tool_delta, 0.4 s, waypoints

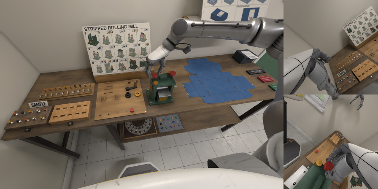R 70 402 459, 1 100 0, -96 1 -29, 24, tips 15 30 134, 27 71 135, 7 69 134, -11 44 64. L -568 153 218, 0 100 0, 16 0 -99, 104, tips 9 10 133, 25 -112 135, 6 -113 135, -11 -113 131. Base. Head -9 51. Camera 598, 0 78 62, 100 0 0

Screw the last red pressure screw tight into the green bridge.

R503501500500501589485t503529489i497484495m500488495r500502496 L500500500 B500500500
